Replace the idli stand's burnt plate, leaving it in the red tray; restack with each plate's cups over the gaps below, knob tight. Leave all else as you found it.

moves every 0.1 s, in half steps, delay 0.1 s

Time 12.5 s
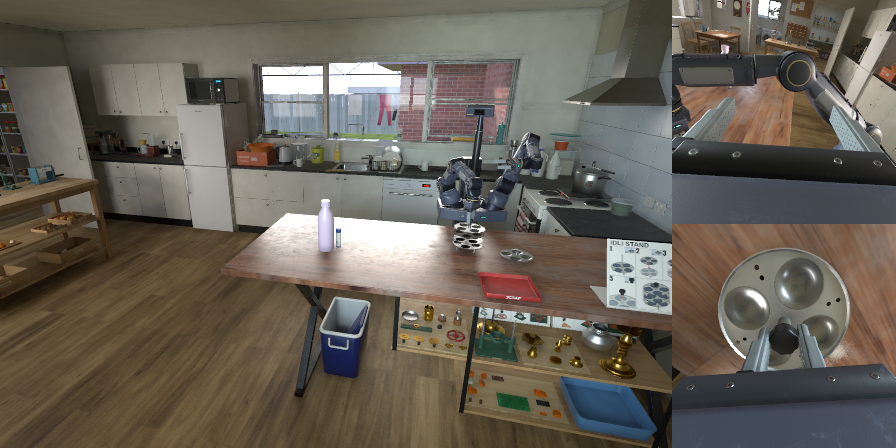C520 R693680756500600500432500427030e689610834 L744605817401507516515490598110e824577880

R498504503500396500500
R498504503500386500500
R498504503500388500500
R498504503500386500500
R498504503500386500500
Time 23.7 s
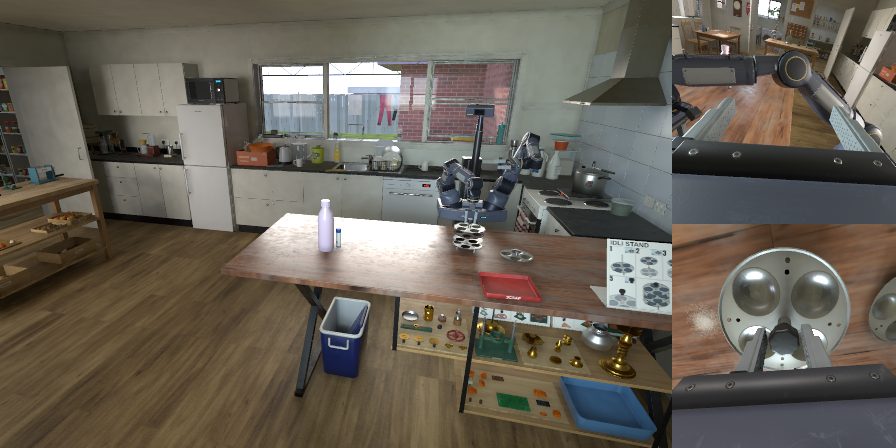C520 R693680756500600500590500457039e683612833 L744605817401507516515489598110e824577879

R501498503498614499500
R498498503498614499500
R498498503500614500500
R499498502500614500500
R501498503500612500500
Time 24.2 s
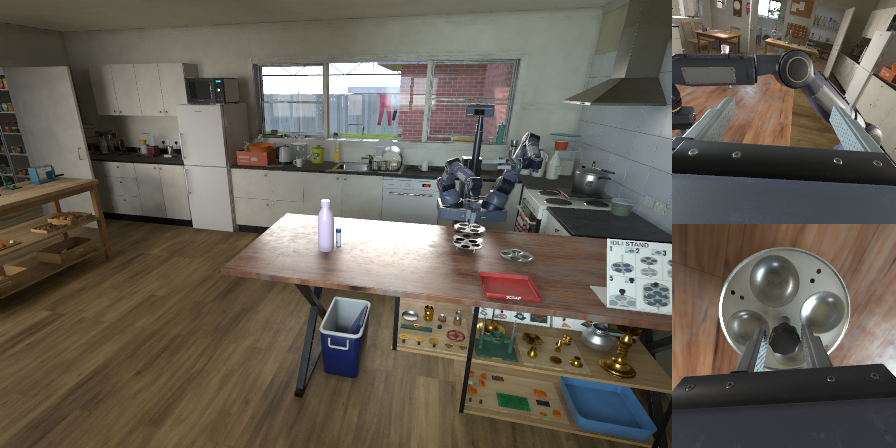C520 R693679756500600500507500400039e685611833 L744605817401507516515490598110e824577879

R501498503500614500500
R499498502500612500500
R499498502500602500461
R498498503500564500500
hold
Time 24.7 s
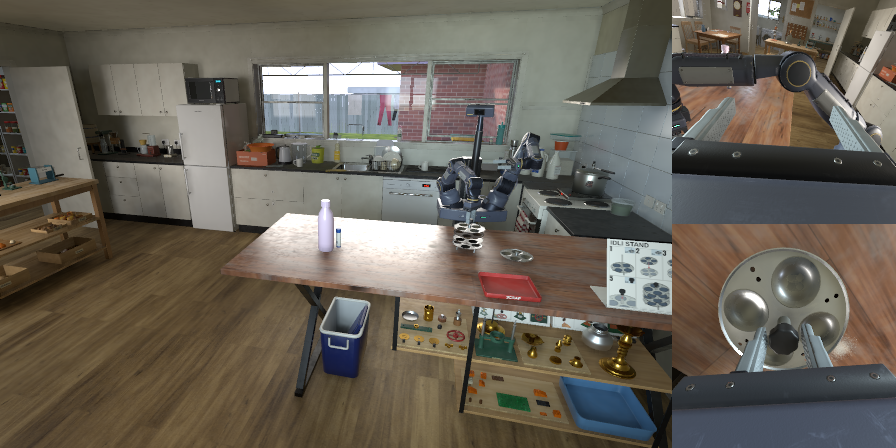C520 R693679756500600500418500443039e690610833 L744605817401507516515489598110e824577879

hold
hold
hold
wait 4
R500498504
hold
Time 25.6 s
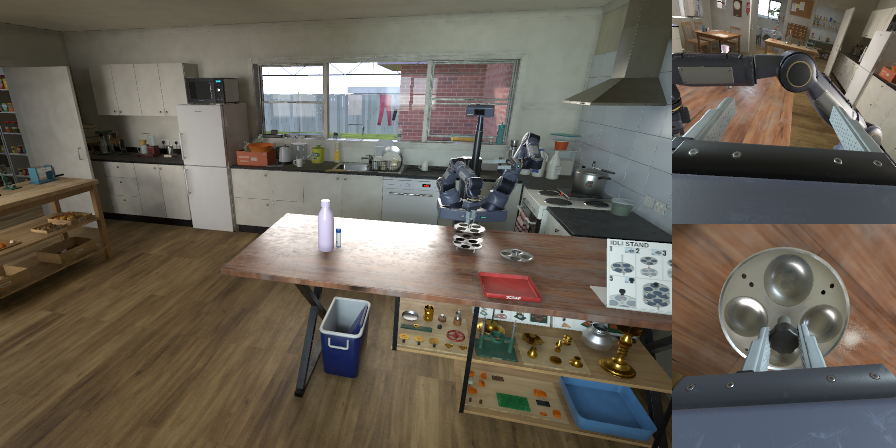C520 R693679756500600500413500452030e690610834 L744605817401507516515489598110e824577879

hold
R497498505500454500500
R498498503500406500500
R498498503500388500500
R498498503500390500500
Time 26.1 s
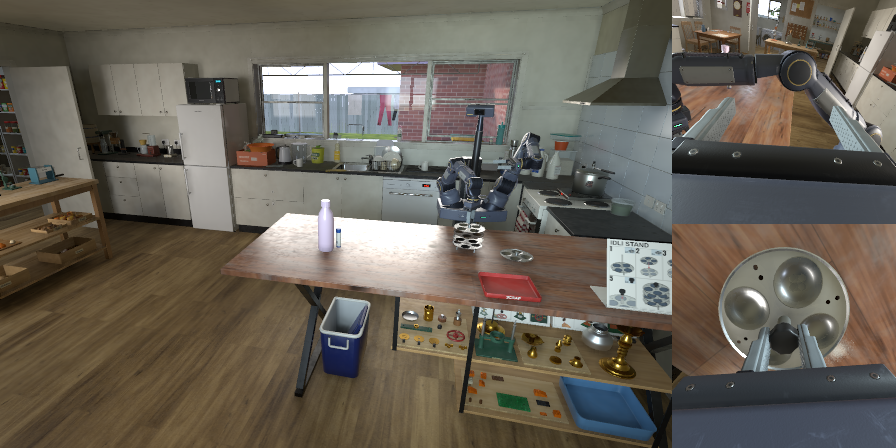C520 R693679756500600500434500425030e689610834 L744605817401507516515489598110e824577880

R498498503500388500500
R498500503500386500500e478508498
R498500503500386500500
R498500503500390500500
R500500504500388500500
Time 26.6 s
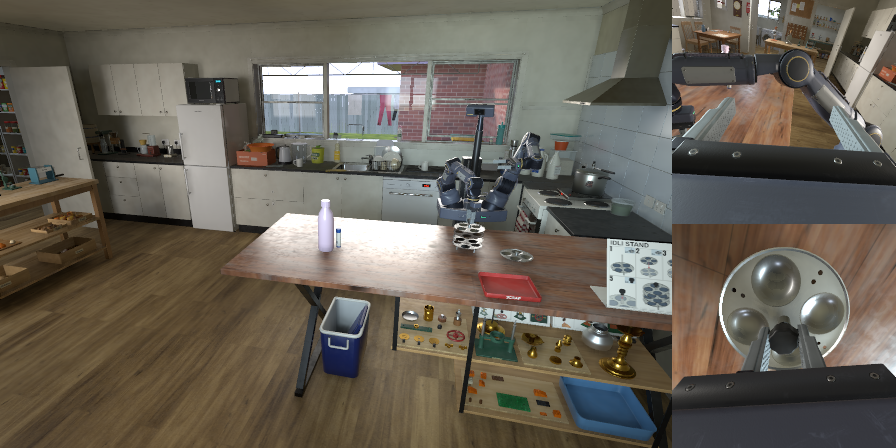C520 R693679756500600500532500405030e684611833 L744605817401507516515490598110e824577879

R500500504500386500500
R498500503500386500500
R498500503500388500500
R498500503500386500500
R498500503500388500500
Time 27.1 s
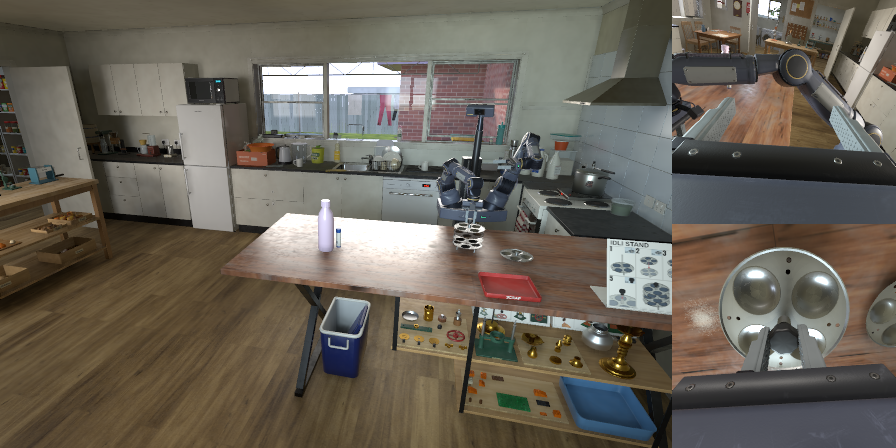C520 R693679756500600500598500482030e681612833 L744605817401507516515489598110e824577879

R498500503500388500500
R498500503500386500500
R498502503500390500500
R498502503500388500500e483518493
R498502503500386500500
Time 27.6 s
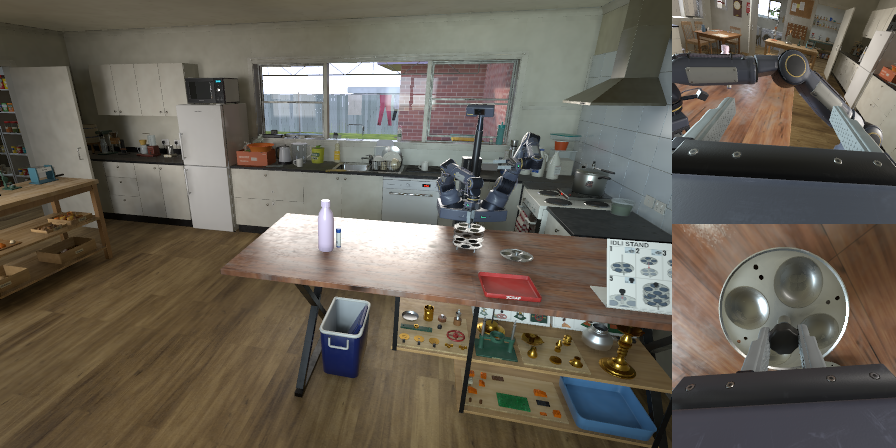C520 R693679756500600500565500576030e678614833 L744605817401507516515489598110e824577879

R496502502500388500500
R496502502500388500500
R497502501500388500500
R497502501500388500500
R499502502500388500500
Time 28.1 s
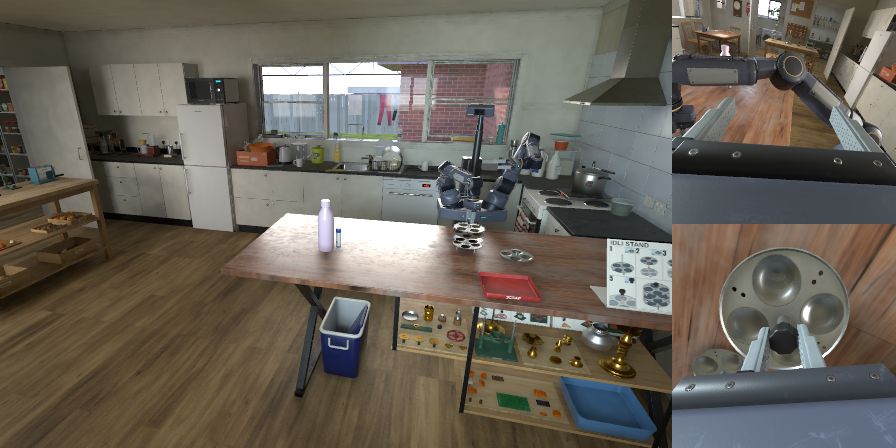C520 R693679756500600500474500597030e674617832 L744605817401507516515490598110e824577879

R499502502499386502500
R497502501500398500510
R497502501500436500509
R499502502499476502500
hold
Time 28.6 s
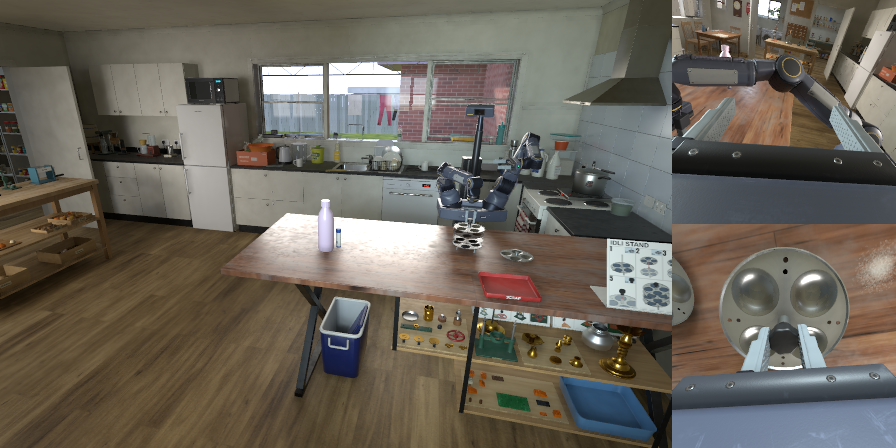C520 R693679756500600500404500530035e673619832 L744605817401507516515489598110e824577879

R501498503500508500500
R501498503500548500500
R502498501500590500500e507500500
R502498501498610499500
R501498503500614500500
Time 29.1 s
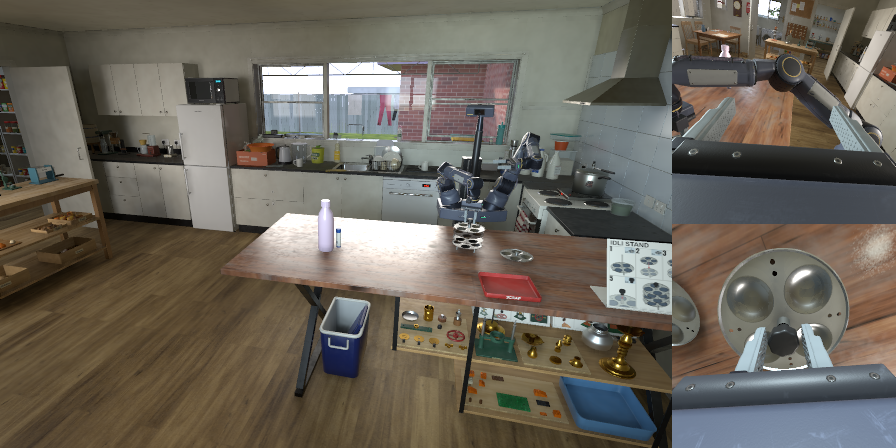C520 R693679756500600500418500558039e673618832 L744605817401507516515489598110e824577879

R500498504500612500500
R499498502500612500500
R499498502500614500500
R501498503500614500500
R500498504500612500500e507498500
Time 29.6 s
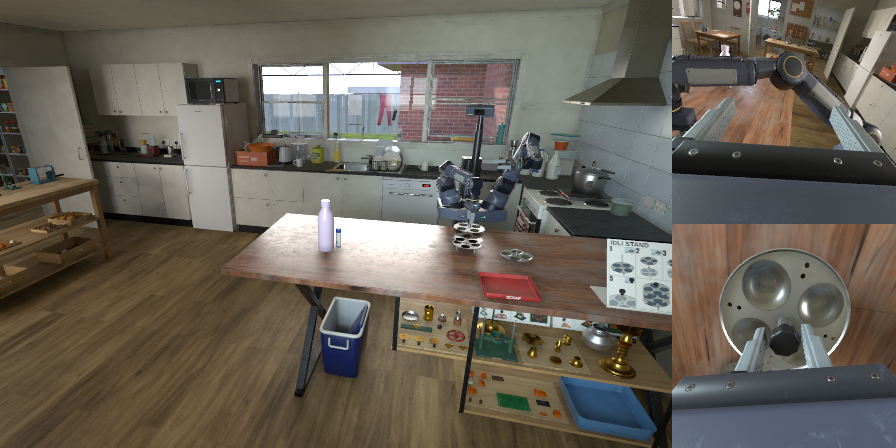C520 R693680756500600500511500599039e676616833 L744605817401507516515489598110e824577879

R501498503500612500500
R501498503500612500500
R501498503500614500500
R499498502500614500500
R499498502500612500500
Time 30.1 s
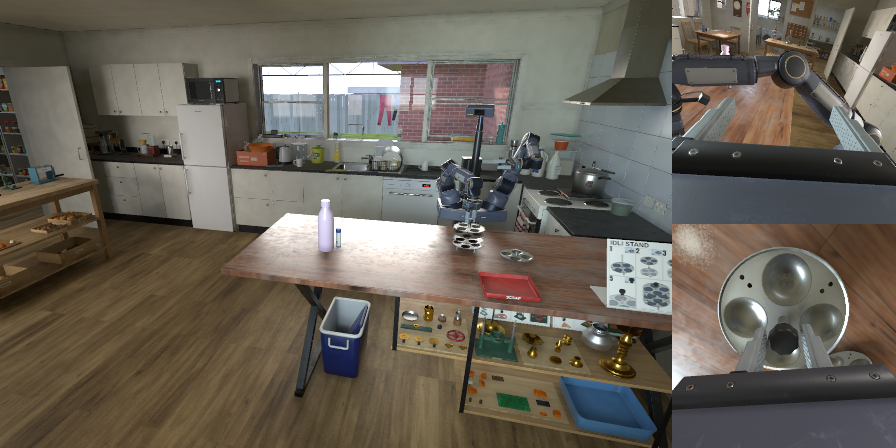C520 R693679756500600500592500539039e679614833 L744605817402507516515490598110e824577880

R501498503500612500500
R500498504500614500500
R501498503500614500500
R499498502500610500500e507498500
R501498503500612500500
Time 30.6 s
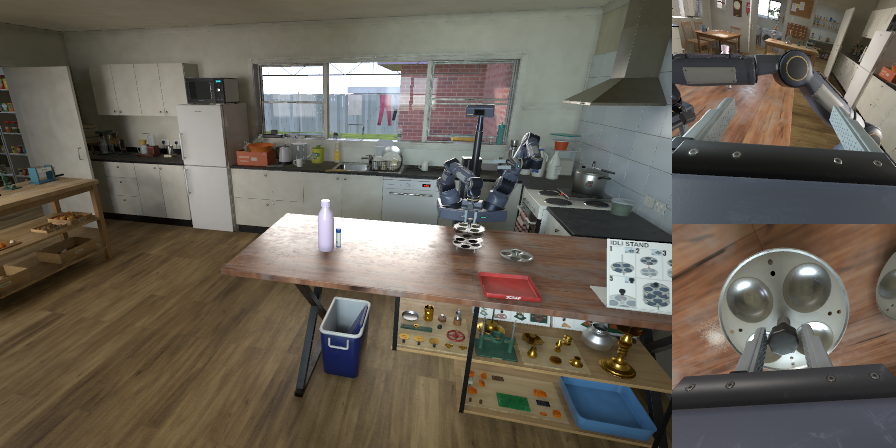C520 R693679756500600500579500439039e683612833 L744605817401507516515490598110e824577880

R500500504500612500500
R501498503499612502500
R499498502499614502500
R499498502498612499500
R499498502498612499500
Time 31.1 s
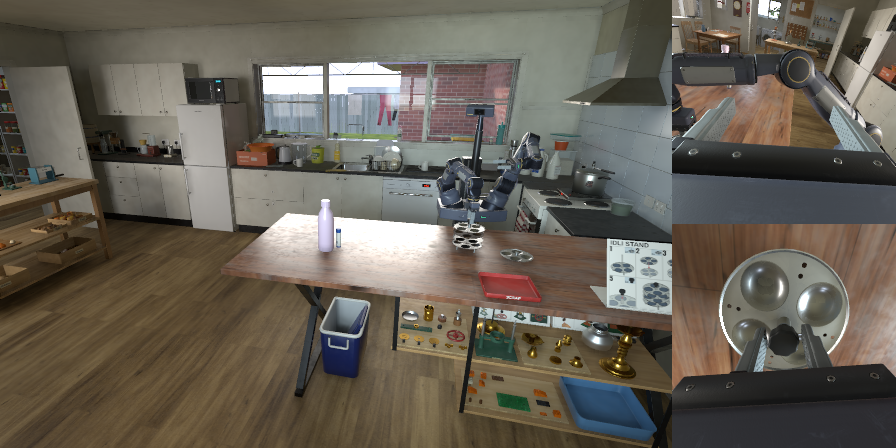C520 R693679756500600500486500401039e687610834 L744605817401507516515489598110e824577879

R501498503500612500500
R501498503500606500461
R498498503500566500500
R498498503500524500500
hold
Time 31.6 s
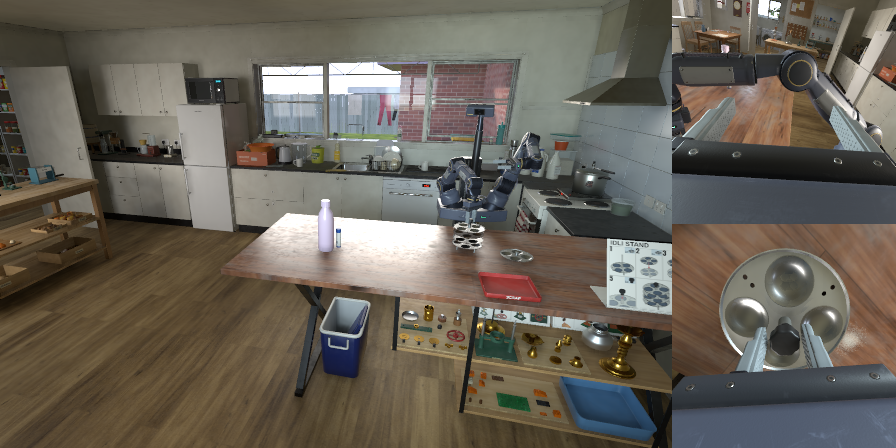C520 R693679756500600500413500450039e690609834 L744605817401507516515489598110e824577879

hold
hold
hold
hold
R501500503500454500500
R501500503500406500500
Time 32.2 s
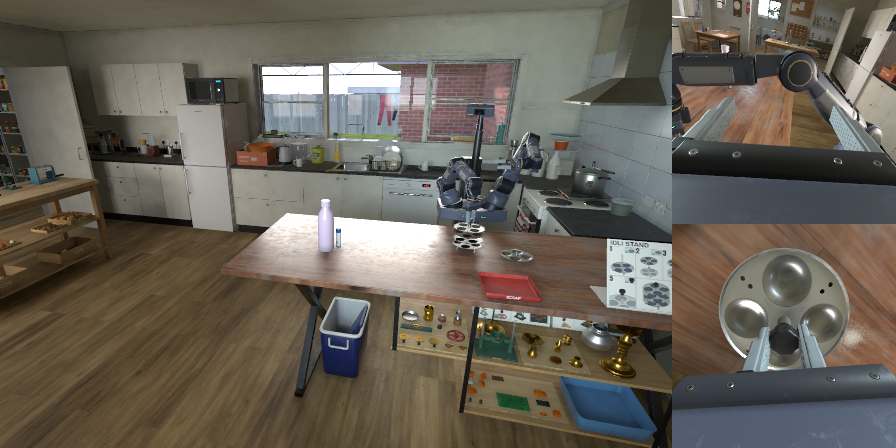C520 R693679756500600500412500452030e690609834 L744605817401507516515489598110e824577879

R501500503500390500500
R501500503500386500500e478508498
R501500503498388499500
R499500502498386499500
R499500502500388500500
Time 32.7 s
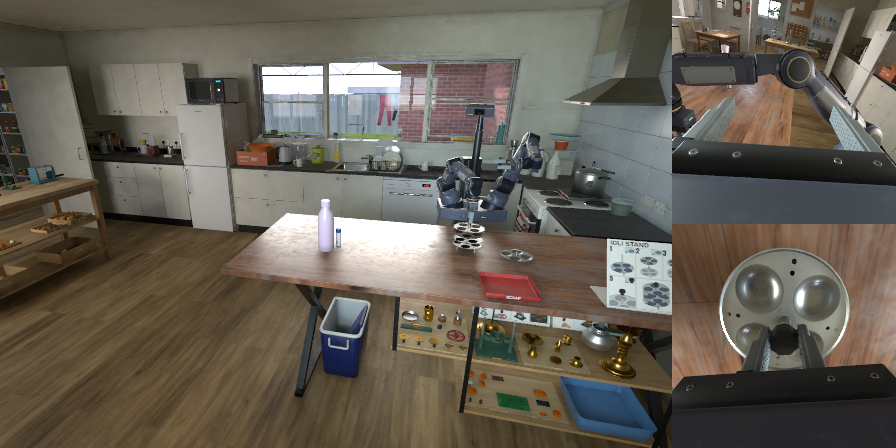C520 R693679756500600500491500400030e686610834 L744605817401507516515489598110e824577879

R500500500500388500500
R500500500500388500500
R502500501500386500500
R501502503500386500500
R501502503500388500500
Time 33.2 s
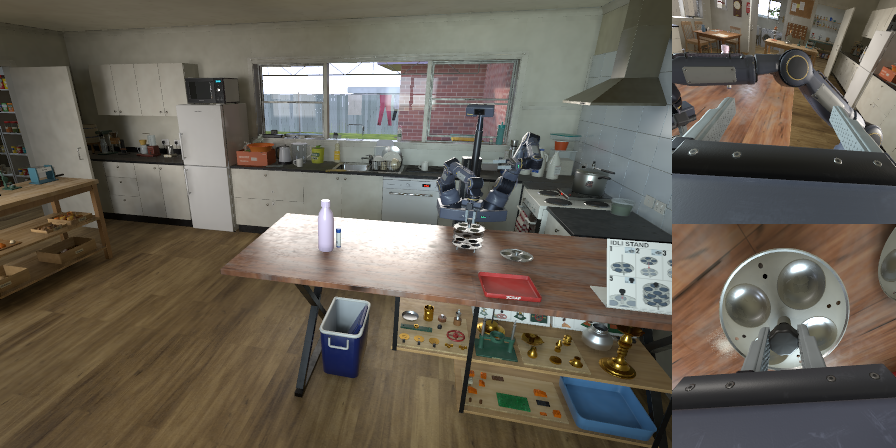C520 R693679756500600500582501443030e682612833 L744605817402507516515490598110e824577879

R502502501501386498500
R502502501500388500500
R502502501500390500500
R502502501501386498500e484518495
R501502503500386500500
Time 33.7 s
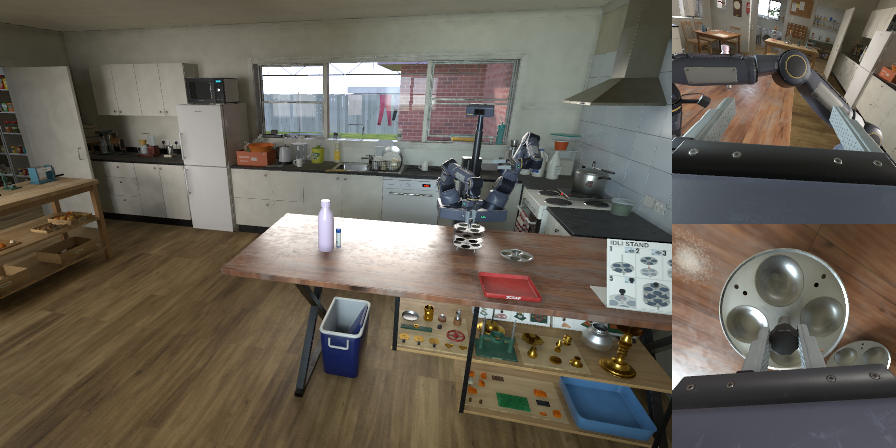C520 R693679756500600500590500543030e679613833 L744605817401507516515489598110e824577879

R501502503500388500500
R501502503501388498500
R502502504500388500500
R502502504500388500500
R502504504501386498500
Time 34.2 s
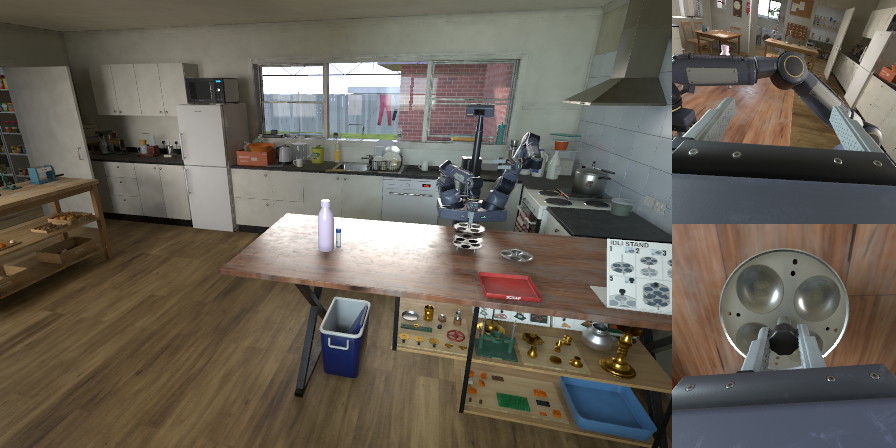C520 R693679756500600500507500600030e676616833 L744605817401507516515490598110e824577879

R502504504500388500500
R502504504500390500500
R502504504502388501500e490520494
R502504504502394501510
R502504504501434498509
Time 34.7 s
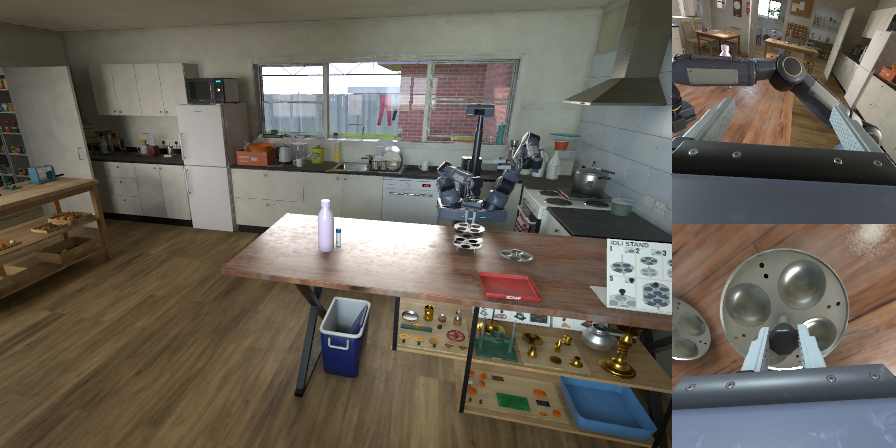C520 R693679756500600500416500555030e673618832 L744605817401507516515489598110e824577879

R501504505500476500500
R502504504502496501500
R501502503
hold
R498498503500508500500
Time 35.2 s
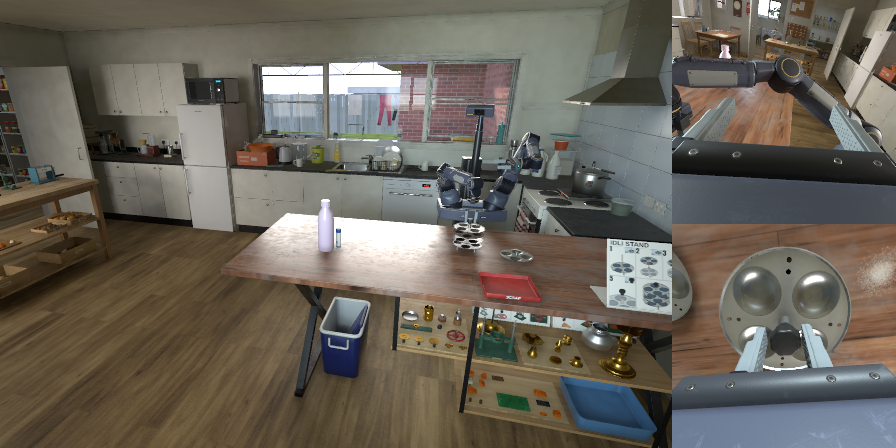C520 R694680756500600500404500528039e672620832 L744605817401507516515489598110e824577879

R498498503500548500500
R499498502498590499500
R501496503498610499500
R501498503500612500500
R501498503500614500500
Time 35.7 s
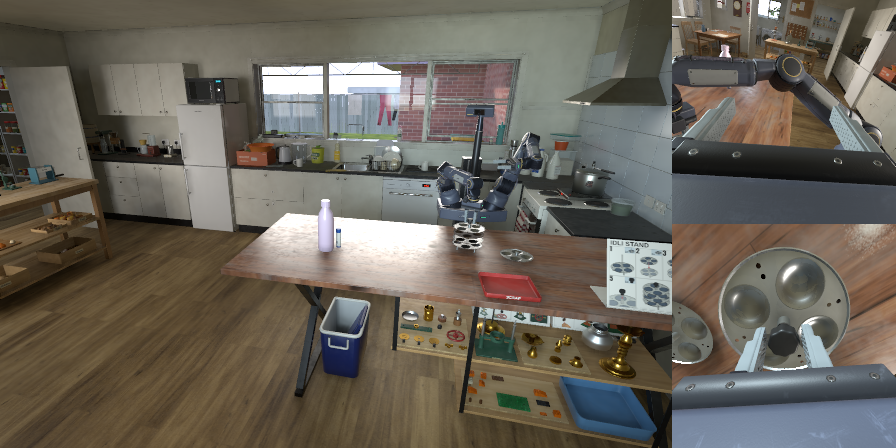C520 R693680756500600500433500575039e673618832 L744605817401507516515490598110e824577880

R499498502500614500500
R499496502500612500500
R501498503500614500500
R501498503500616500500e508498498
R501498503500612500500
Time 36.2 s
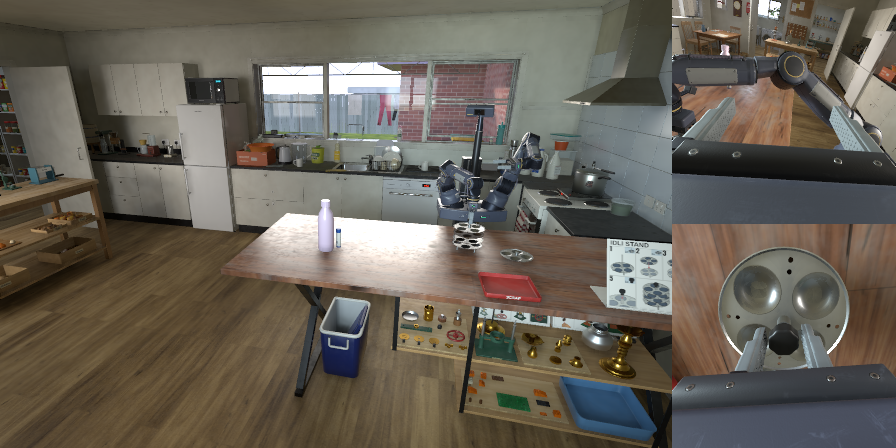C520 R693679756500600500534500594039e677615833 L744605817401507516515489598110e824577879

R499498502500616500500
R499498502500616500500
R498498503500614500500
R500498504500614500500
R501498503500614500500
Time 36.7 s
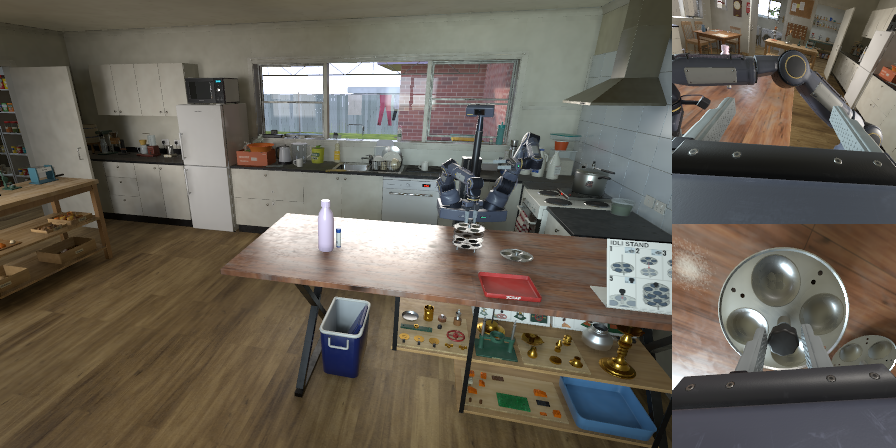C520 R693679756500600500599500516039e680613833 L744605817401507516515489598110e824577879

R499498502500612500500
R499498502500612500500
R500498504498614499500
R501498503498614499500e507498500
R499498502500614500500
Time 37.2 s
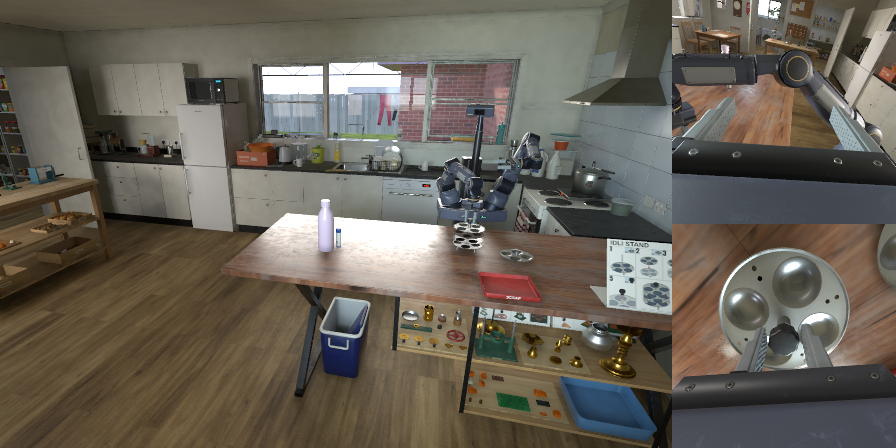C520 R693679756500600500561500421039e684611834 L744605817401507516515489598110e824577879

R499500502500616500500
R499498502500606500461
R501496503500566500500
hold
hold
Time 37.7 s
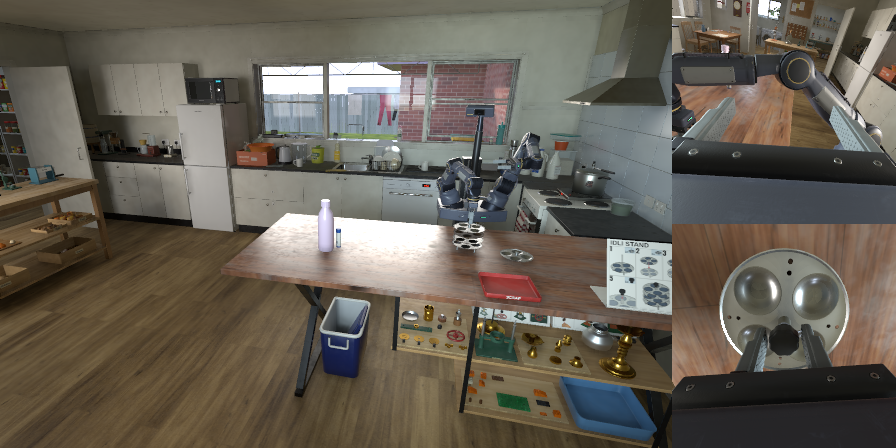C520 R693679756500600500473500404032e687610834 L744605817401507516515490598110e824577879

hold
hold
R498500503500452500500
R498500503500406500500
R498500503500390500500
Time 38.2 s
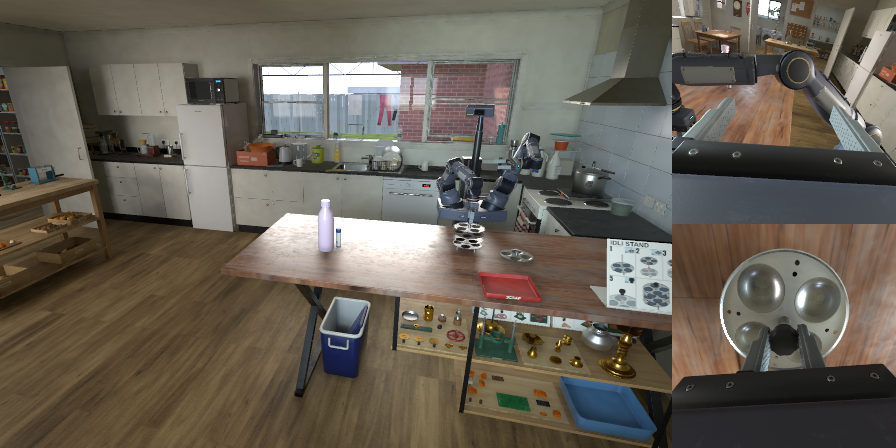C520 R693679756500600500496500400030e686610834 L744605817401507516515489598110e824577880

R499500502500388500500
R499500502500386500500
R499500502500384500500
R499500502500386500500
R501500503500386500500
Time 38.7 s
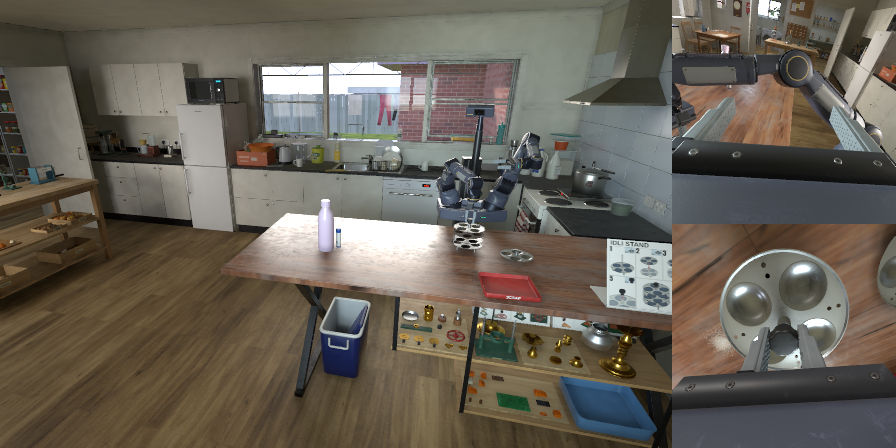C520 R693679756500600500585500448030e683612833 L744605817401507516515490598110e824577879

R501500503500388500500e481512496
R502500501501384498500
R502500501501384498500
R502500501500388500500
R503500502500386500500
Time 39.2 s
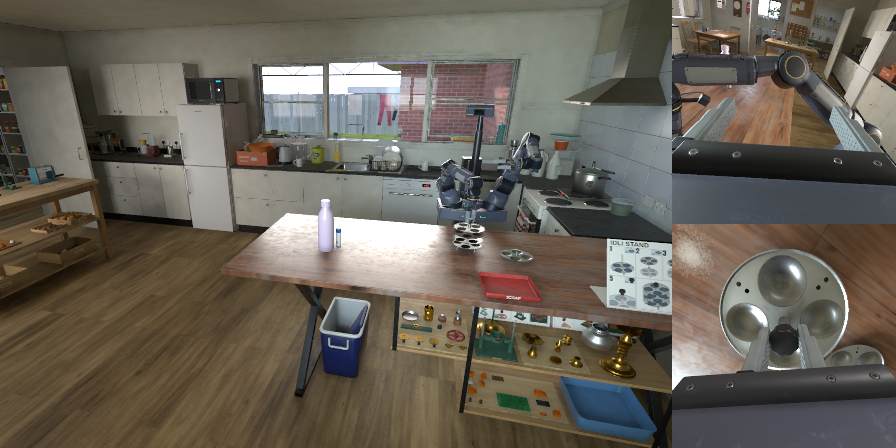C520 R693679756500600500587500549030e679614833 L744605817402507516515489598110e824577879

R501500503501388498500
R502500504501384498500
R502500504500384500500
R502500504500386500500
R502500504500386500500
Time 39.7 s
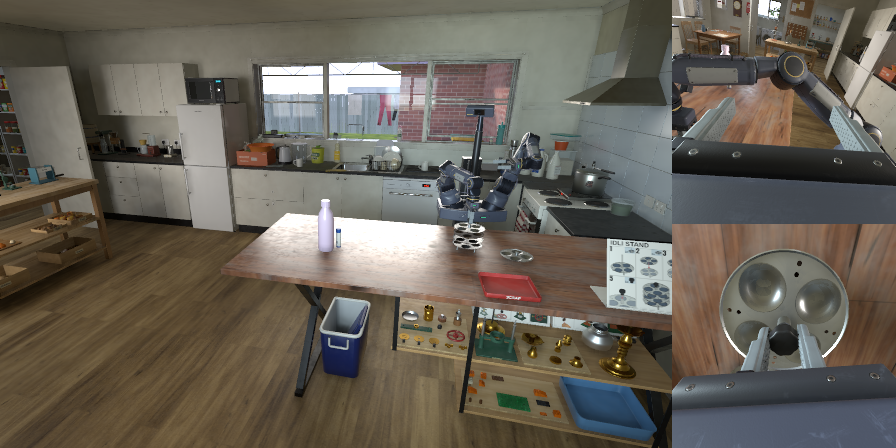C520 R693679756500600500499500600030e676616833 L744605817401507516515489598110e824577879

R502498504500388500500
R502498504501384498500e488518493
R501500503501384498500
R501498503500394500500
R501490503500434500500
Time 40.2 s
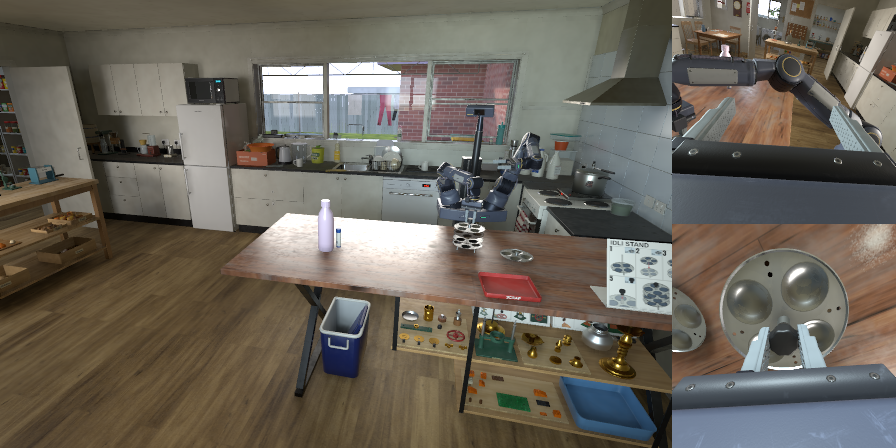C520 R693679756500600500412500547030e673618832 L744605817401507516515489598110e824577880

R500480504500478500500
R500474504
R501472503
R499480502
R499492502
